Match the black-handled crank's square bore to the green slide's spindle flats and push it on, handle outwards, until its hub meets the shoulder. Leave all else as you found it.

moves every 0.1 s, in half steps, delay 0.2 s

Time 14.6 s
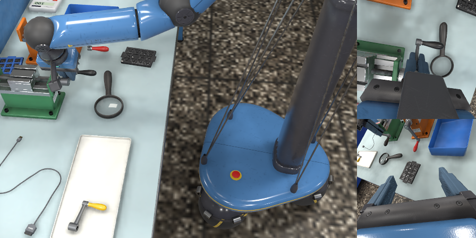C549 R487684533433557453463529588094e606651562 L429696457503592539600500492008e504631447

L496498502
L501498502
L504498503500500500500
L505498502
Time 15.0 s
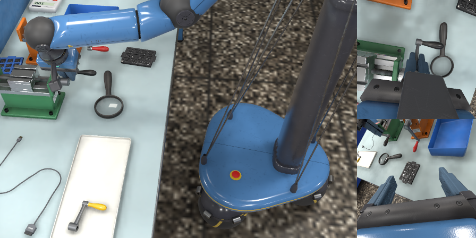C549 R486684533433557453463529588094e606651562 L429696457503592540600500492008e505632447

hold
hold
L503496501500500500500
hold
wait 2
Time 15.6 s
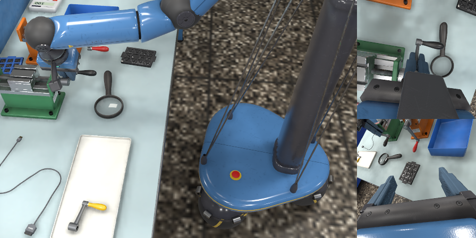C549 R486684533433557453463529588094e606651562 L429696457503592539600500492008e506632447

L503498501500500500511
hold
hold
hold
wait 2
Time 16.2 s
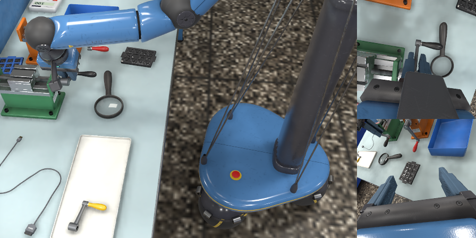C549 R486684533433557453463529588094e606651562 L429696457503592540600500491019e506632447

hold
L501484493
L503466485
L505450479500496504500
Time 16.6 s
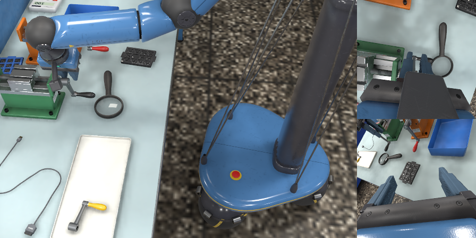C549 R486684533433557453463529588094e606651562 L429694456503592539600500492019e506632447

L503442476499494512540
L511442478497492520540
L522446482495490525540
L530450484491490525540
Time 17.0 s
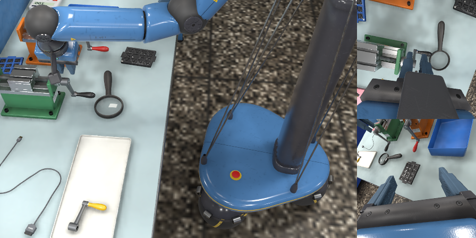C549 R486684533433557453463529588094e606651562 L430682451493592538599509496019e512637446

L530450484487490523540
L525460487487492518540
L519472490489494513540
L511484494493496508535
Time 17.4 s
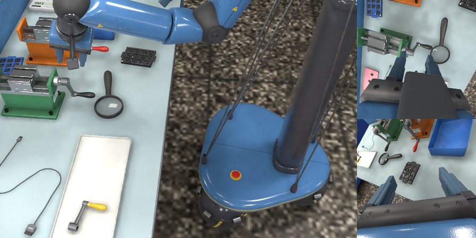C549 R487684533433557453463529588094e606651562 L437672448474592529596526501059e525644448

L504494498
hold
hold
hold
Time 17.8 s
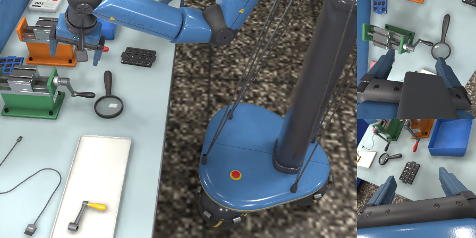C549 R486684533433557453463529588094e606651562 L438670447470592526595530502094e528646449

hold
hold
L498498501
hold
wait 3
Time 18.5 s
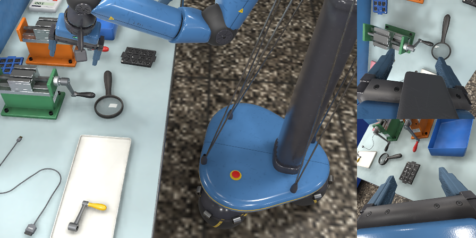C549 R486684533433557453463529588094e606651562 L438670447471592526595530502094e527645449

hold
hold
hold
hold
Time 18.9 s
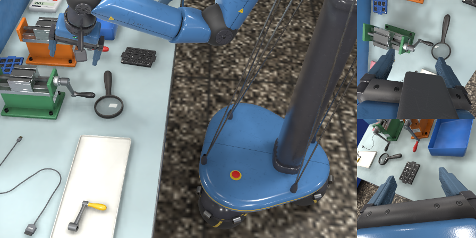C549 R487684533433557453463529588094e606651562 L438670447471592526595530502094e527645449

hold
hold
hold
hold
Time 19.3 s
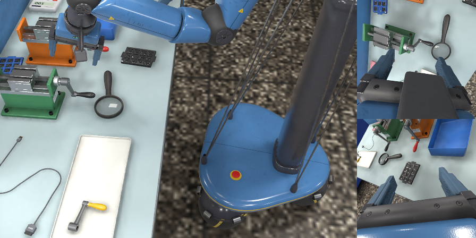C549 R486684533433557453463529588094e606651562 L438670447471592526595530502094e527645449

done
